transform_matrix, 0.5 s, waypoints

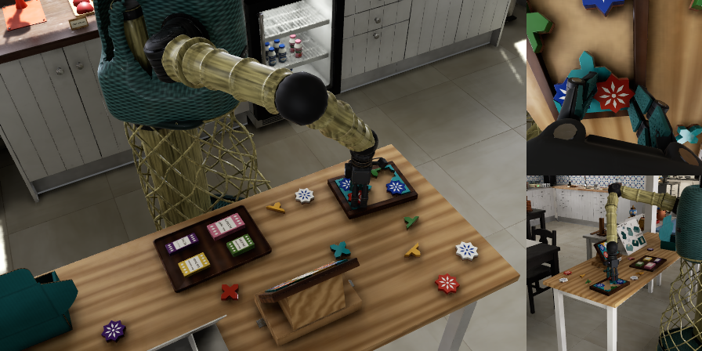R 621 -175 825, 0 0 -100, 23 -97 0, 63. Base. Camera 757 -1415 2134, -25 67 -70, 95 29 -6
matrix: 0.973 0.229 -0.002 0.621 0.229 -0.973 0.002 -0.175 -0.001 -0.002 -1.000 0.825; gripper: 0.063
base: 0.000 0.000 0.000

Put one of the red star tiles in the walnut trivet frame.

matrix: 0.973 0.231 -0.001 0.620 0.231 -0.973 0.005 -0.175 0.001 -0.005 -1.000 0.823; gripper: 0.078
